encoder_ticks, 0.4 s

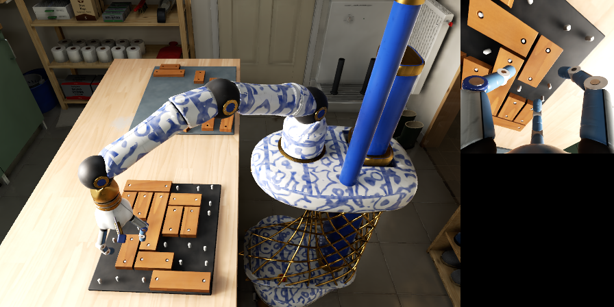R joints -34 60 1 49 -1 71 35, 580 350 61, 0 -1 -100, 100 -2 0, 78, tips 0 -49 147, 39 24 146, -40 23 146. Torso joints 566. Base. Camera 271 837 822, 3 -73 -68, -100 -2 -1
1664,2730,2057,2606,2036,2858,2451,78,0,-49,147,39,24,146,-40,23,146,566,0,0,2048

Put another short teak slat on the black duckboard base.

1741,2574,2056,2897,2037,2725,2378,80,0,-48,147,42,24,147,-41,24,146,566,0,0,2048
